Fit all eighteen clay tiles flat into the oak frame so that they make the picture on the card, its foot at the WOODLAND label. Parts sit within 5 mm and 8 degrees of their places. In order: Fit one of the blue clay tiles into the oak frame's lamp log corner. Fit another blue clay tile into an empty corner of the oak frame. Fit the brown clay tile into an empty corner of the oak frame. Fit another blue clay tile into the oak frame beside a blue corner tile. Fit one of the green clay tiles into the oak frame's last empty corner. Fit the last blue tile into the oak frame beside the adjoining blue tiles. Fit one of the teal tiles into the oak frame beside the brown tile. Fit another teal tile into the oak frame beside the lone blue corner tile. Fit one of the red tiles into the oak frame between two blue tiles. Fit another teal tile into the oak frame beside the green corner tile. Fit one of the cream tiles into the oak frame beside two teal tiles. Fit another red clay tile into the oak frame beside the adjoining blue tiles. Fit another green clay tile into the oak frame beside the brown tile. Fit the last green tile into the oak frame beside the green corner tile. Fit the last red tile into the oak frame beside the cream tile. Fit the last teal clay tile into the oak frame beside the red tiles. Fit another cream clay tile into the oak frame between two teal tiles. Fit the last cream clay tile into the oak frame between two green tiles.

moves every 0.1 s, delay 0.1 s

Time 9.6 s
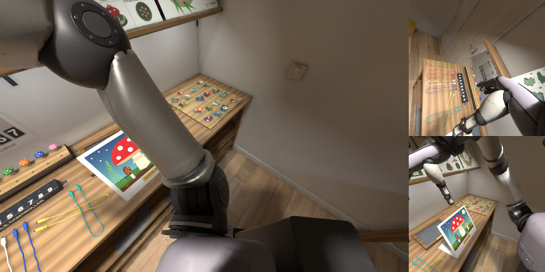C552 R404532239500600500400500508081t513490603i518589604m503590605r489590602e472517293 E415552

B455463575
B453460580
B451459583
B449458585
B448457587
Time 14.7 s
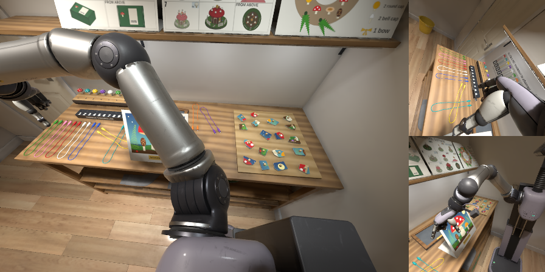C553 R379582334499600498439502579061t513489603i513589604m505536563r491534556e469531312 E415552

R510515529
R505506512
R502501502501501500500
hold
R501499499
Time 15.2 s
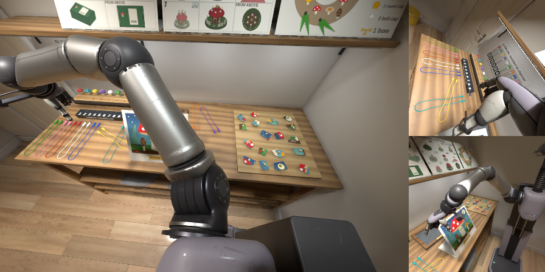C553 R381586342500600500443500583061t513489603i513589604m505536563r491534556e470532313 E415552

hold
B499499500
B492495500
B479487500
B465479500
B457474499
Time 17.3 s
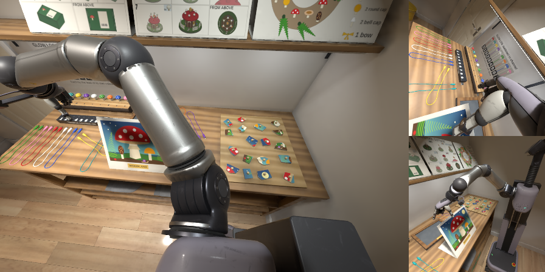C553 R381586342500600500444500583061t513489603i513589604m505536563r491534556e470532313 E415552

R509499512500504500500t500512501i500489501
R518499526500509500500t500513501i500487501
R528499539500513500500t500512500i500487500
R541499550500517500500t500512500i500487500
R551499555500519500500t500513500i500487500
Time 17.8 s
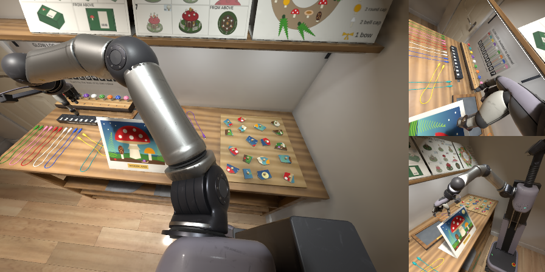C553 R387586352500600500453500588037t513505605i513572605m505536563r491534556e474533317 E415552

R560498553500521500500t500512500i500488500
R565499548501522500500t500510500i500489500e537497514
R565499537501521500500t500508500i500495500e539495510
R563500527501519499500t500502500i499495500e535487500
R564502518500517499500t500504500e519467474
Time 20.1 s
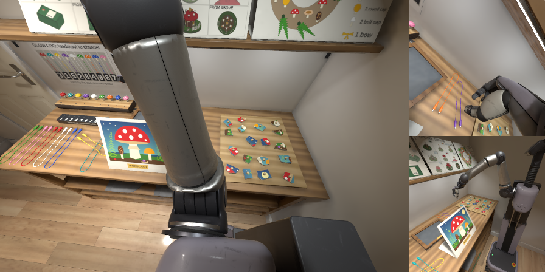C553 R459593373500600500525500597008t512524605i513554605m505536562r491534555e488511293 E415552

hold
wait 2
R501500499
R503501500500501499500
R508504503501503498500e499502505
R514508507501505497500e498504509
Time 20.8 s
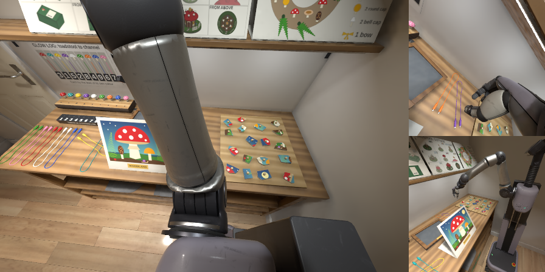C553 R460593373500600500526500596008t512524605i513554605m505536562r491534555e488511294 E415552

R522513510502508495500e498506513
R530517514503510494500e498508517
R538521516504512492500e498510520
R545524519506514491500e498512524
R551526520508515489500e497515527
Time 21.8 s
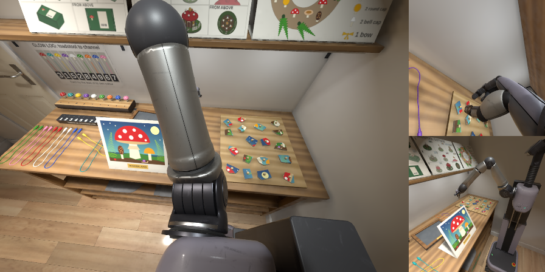C553 R499612389529594516554470579008t512524605i513554605m505536562r491534555e487523313 E415552

R568530518518505488500e504534535
R566530515518501489500e506537535
R563532512518496492500e508539533
R558534507516492495500e511541531
R552537502513488500500e513541528
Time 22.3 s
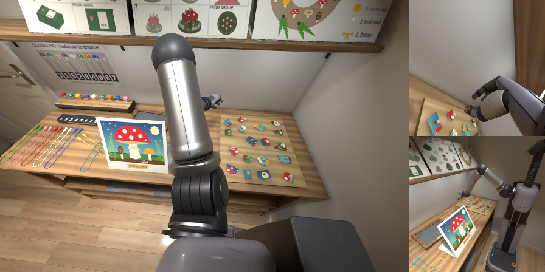C553 R526625397541583538549445568008t512524605i513554605m505536562r491534555e490537327 E415552

R545539498509486505500e514542525
R537538495505484511500e513539521
R528536494500485516500e511534516
R523533492494488520500e510529512
R522530488489492521500e508525509
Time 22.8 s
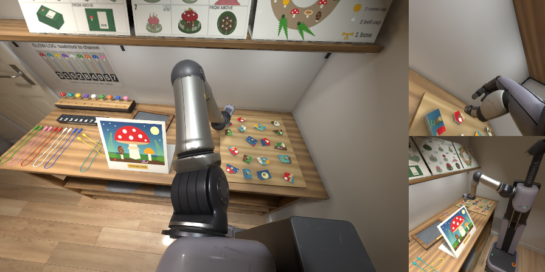C553 R541641396519585549543447574008t512524605i513554605m505536562r491534555e494553335 E415552

R526527483485497519500e507521507
R530524477483501517500e507519506
R535521473481505514500e507518505
R538517470481508511500e507516504
R539513468482511507500e509516504
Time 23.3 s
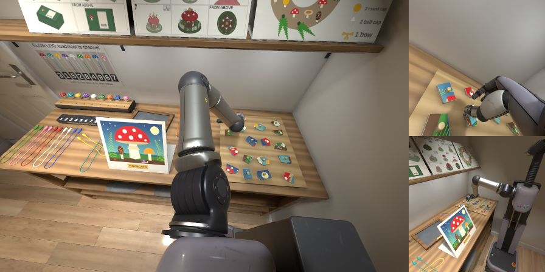C553 R553652387498596527553478582008t512524605i513554605m505536562r491534555e497560338 E415552

R539508469484512504500e508513503
R538505470485513502500e509512503
R535502472487512500500e507510502
R531499475489511499500e505507501
R526497479491510498500e505507501
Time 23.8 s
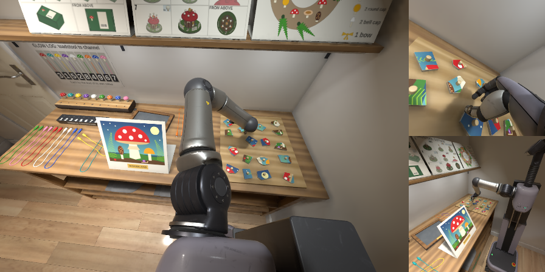C553 R569655374497600507567496574008t512524605i513554605m505536562r491534555e500565339 E415552

R521496483493508498500
R515496488495506498500
R510498492
hold
hold
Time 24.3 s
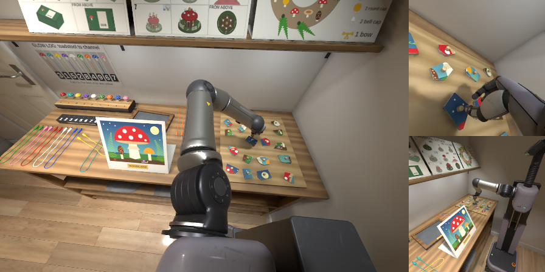C553 R576654369500600500573500569008t512524605i513554605m505536562r491534555e502567339 E415552

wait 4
R498499499
hold
hold
hold
R499507497
R500514495
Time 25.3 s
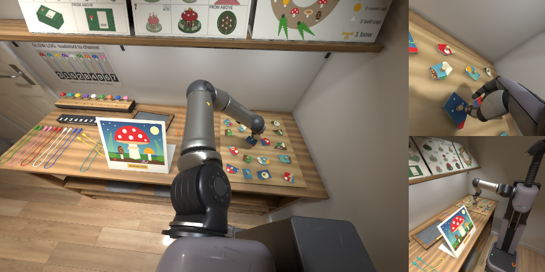C553 R575654369500600500572500569008t512524605i513554605m505536562r491534555e502567339 E415552

R500519495
R500518497
R499515498
R499512499t500505500i500496500
R498511499t500506500i500495500
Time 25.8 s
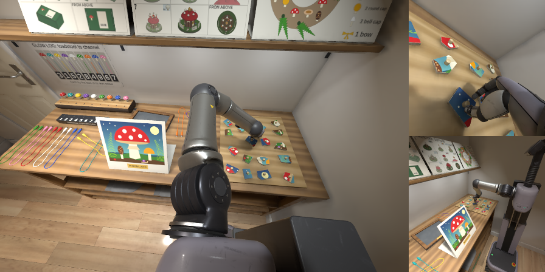C553 R576662368500600500572500569007t513525605i513553606m505536562r491534555e504570339 E415552

R499509499t500506500i501494500
R499506499t500501500i501494500
Rt500503499i500497499
Rt501508497i501493497m500500498r500500498
Rt501509497m500500497
Rt501509498i501492498r500500497
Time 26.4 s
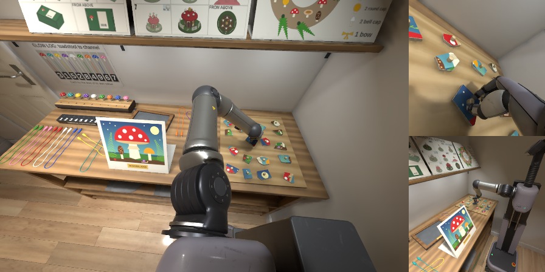C553 R576664369500600500572500569001t512529604i513549605m505536561r491534554e506571339 E415552

R499499499m500500497
R499492499r500500498
R498483500m500500497r500500498
R494475502
R486471505500498500500i501492497m500500497r500500498
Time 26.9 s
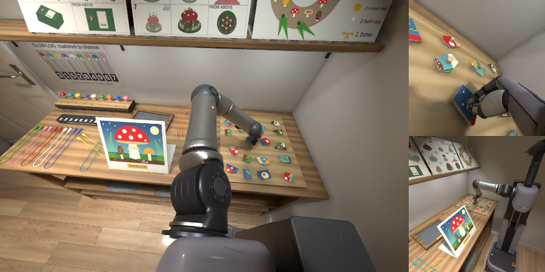C553 R575660369500600500572500569001t512530605i513549606m505536557r491534551e503569339 E415552

R472475512500495500500
R458482520499492500500
R444490528500490500500m500501499r500501499
R434495533500488500500
R429498535500487500500
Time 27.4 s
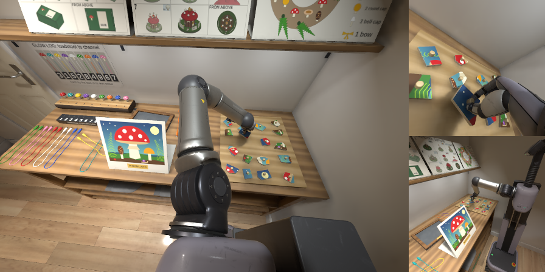C553 R558653377500600500565500576001t512529605i513549606m505537554r491535549e493560337 E415552

R428498535500487500500
R428499535500487500500
R428499535500486500500
R428499535500486501500
R428499536500486501500
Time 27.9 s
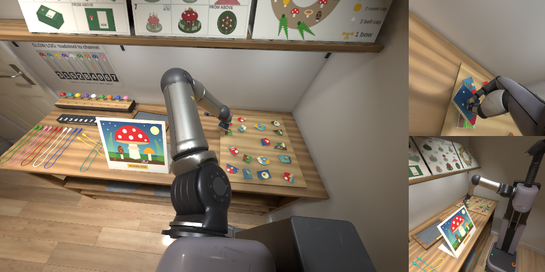C553 R529653392500600500549500587001t512529605i513549606m505537554r491535549e485555334 E415552

R429500535500487501500
R432502534500488500500
R443504528500490500500
R454505522501491500500
R471505514
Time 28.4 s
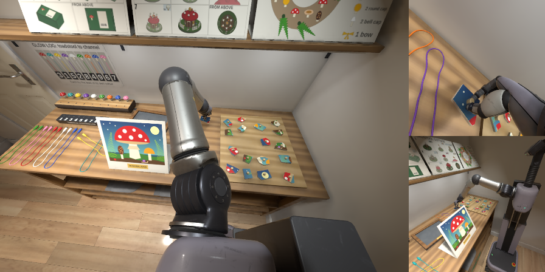C553 R503655405500600499534501594001t512529605i513549606m505537554r491535549e485555334 E415552

R484505507
R494503502500499500500
hold
hold
hold
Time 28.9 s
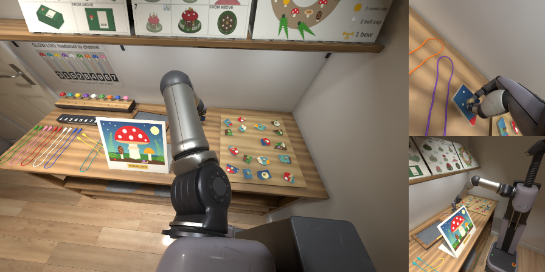C553 R498656407500600500531500595001t512529605i513549606m505537554r491535549e485557334 E415552

hold
Rt502508497r500501499
hold
hold
hold
hold
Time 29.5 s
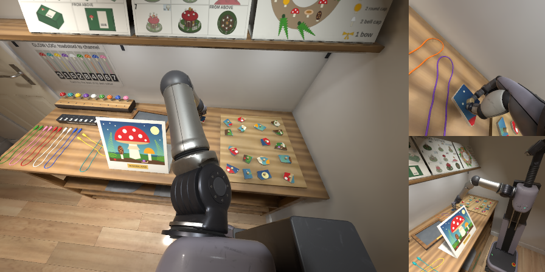C553 R499656407500600500531500595001t513529604i513549606m505537554r491536548e485557334 E415552

B505500500
B513499500
R499499499 B524497500
B534496500
B543496500
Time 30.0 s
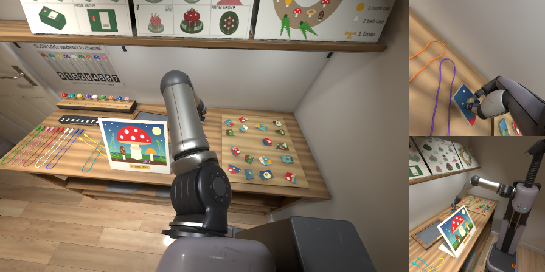C552 R498656408500600500531500595001t513529604i513549606m505537554r491536548e482557335 E415552

B551495500
B558494500
B564494499
B568494499
B571493500
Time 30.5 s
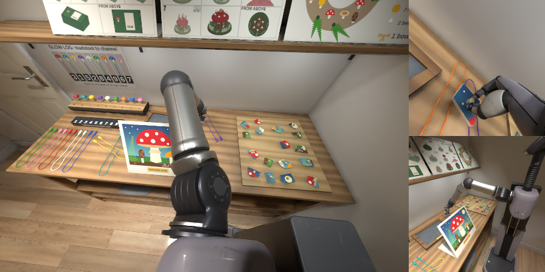C553 R498656407500600500531500595001t513529604i513549606m505537554r491536548e481557335 E415552

B572493500
B573493500
B572493500
B569493500
B564493499
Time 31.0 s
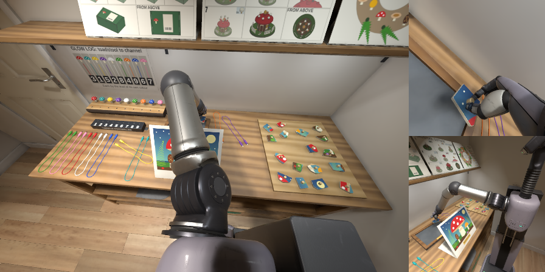C553 R499656407500600500531500595001t513529604i513549606m505537554r491536548e482557335 E415552

B559494499
B553495500
B545496500
B536496500
B526497500
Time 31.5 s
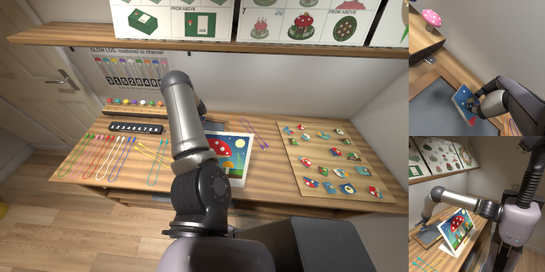C553 R499656407500600500531500595001t513529604i513549606m505537554r491536548e485557335 E415552

B516498500
Rt500508498
hold
hold
hold
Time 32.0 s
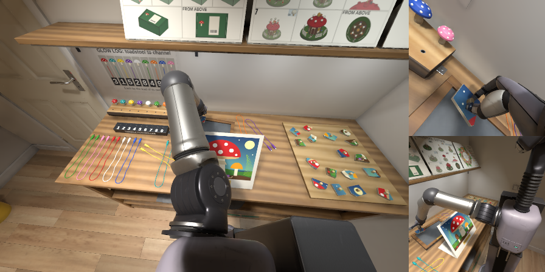C553 R499656407500600500531500595001t513529605i513549606m505537554r491536548e485557335 E415552

hold
R498500499
R495503498502497500500
R492507497503495501500
R492511496503495500500
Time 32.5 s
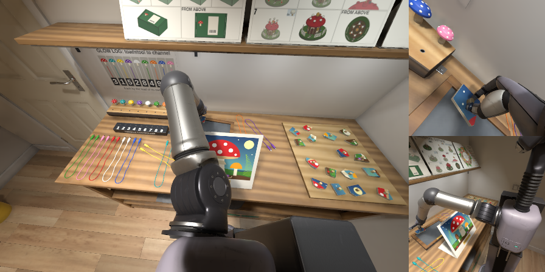C553 R498657407500600501530499595001t513529605i513549606m505537554r491536548e482559334 E415552

R495511497
R498509498
R500506499
R500505499
R500506499
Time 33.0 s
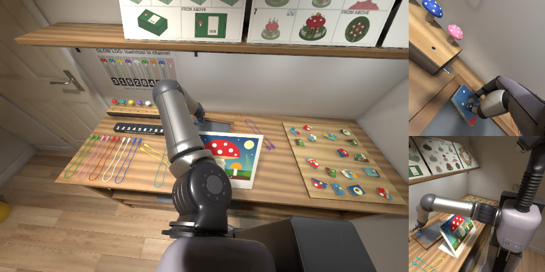C553 R496661407500600503527498596001t513529605i513549606m505537554r491536548e478563334 E415552

R499505500
R499504501
R498503501
R498502501t500506498i501494498
R499502501t500502499i500498499
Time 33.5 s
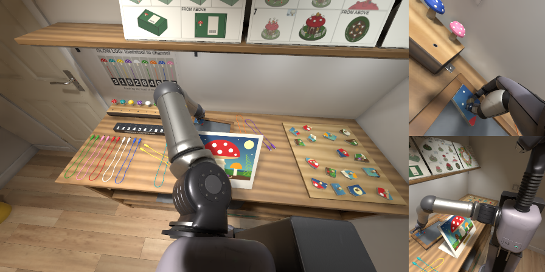C553 R496663407500600502526498596002t513529605i513549606m505537554r491536548e478566334 E415552

Rt500499500i500501500
Rt501499500i500503500
Rt501498500i500504500
R499500499t501497500i499505500
Rt500496500i499504500m500500502r500499503
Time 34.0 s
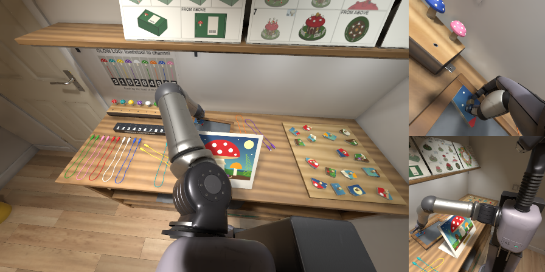C553 R496664408500600503526498596006t512526605i513552605m505537554r491536548e479566334 E415552

Rm500498504r500499504
Rt501497500m500499506r500499505
R500496499r500499504
R500488499m500501504r500499503
R503479499500498500500m500500502
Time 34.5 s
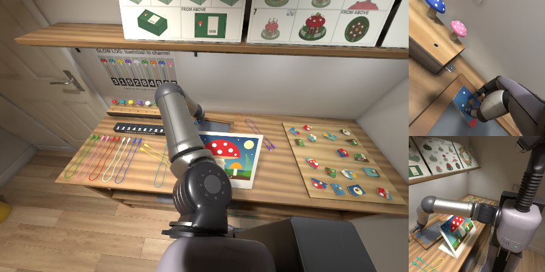C553 R496663408500600502526498596010t513523604i513555605m505536560r491534554e479565334 E415552

R507473498500496500500t500501500m500500502r500500501
R516474497499490500500r500500501
R527480496499484500500
R539488496499478500500e533491506
R547494495499473500500e529503507
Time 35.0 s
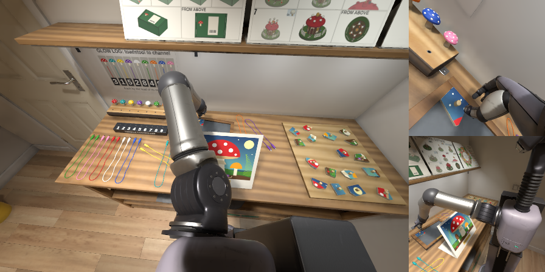C553 R502654408500600502514498599009t513524605i513555605m506536562r491534555e488556335 E415552

R546498494498473499500e526511508
R539499494498476499500
R528500495499482500500
R517499496500489500500
R508499497
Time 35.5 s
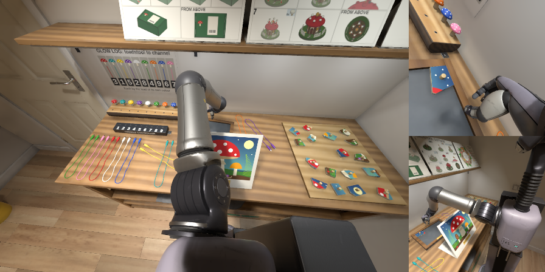C553 R518654406500600500481500598009t513524605i512555605m506536562r491534555e496560337 E415552

R503499498
hold
hold
hold
hold
B496501500
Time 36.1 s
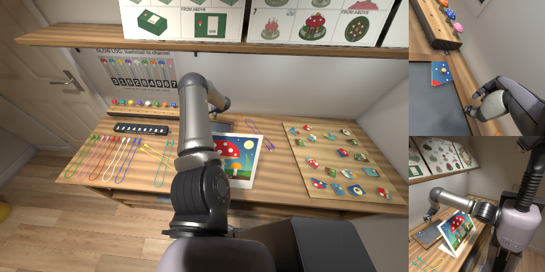C553 R519654406500600500478500598009t513524605i512555605m506536562r491534555e496560337 E415552

B490502500
B482504500
B475506500
B467509500
B461510500
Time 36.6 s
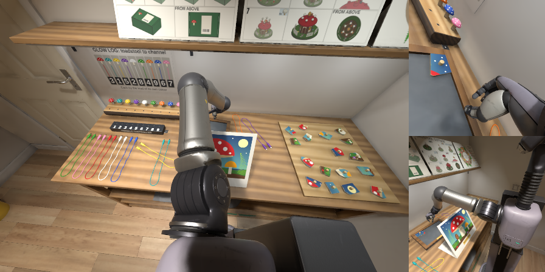C553 R520654405500600500478500598009t513524605i512555605m506536562r491534555e497560337 E415552

B454511500
B449513500
B443514500
B438515500
B434516500
